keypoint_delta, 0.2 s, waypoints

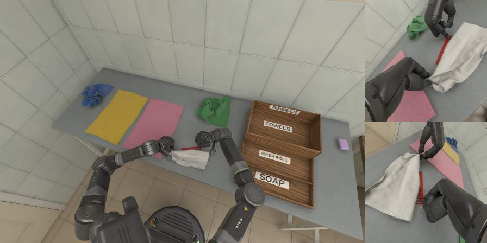R 39 993 446, -1 100 0, -92 -1 39, 0, tips 21 44 80, 17 51 126, 6 43 75, -10 40 66, -22 39 60. L -146 981 427, 0 100 0, -59 0 -81, 0, tips 15 -40 125, 23 -52 126, 4 -49 126, -13 -47 122, -28 -49 110. Base. Camera 1010, -6 84 54, 100 7 0

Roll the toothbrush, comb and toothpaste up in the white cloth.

R500506499501500499501500499t499501499i499507501m500500500r500500500l500500501 L500500495t502479492i497514495m501506497r500499499l500499500 B500500500
